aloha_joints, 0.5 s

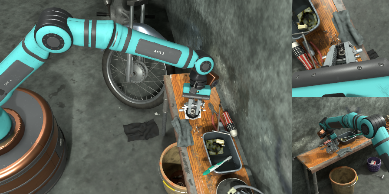R joints -43 43 72 -24 73 -68, 807 574 92, 19 -34 -92, -87 -50 0, 22. Camera 1085 -93 1047, -40 49 -78, 78 62 -1
[-0.747, 0.746, 1.250, -0.416, 1.265, -1.192, 0.20]

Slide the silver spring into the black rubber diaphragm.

[-0.731, 0.698, 1.193, -0.407, 1.355, -1.250, 0.38]
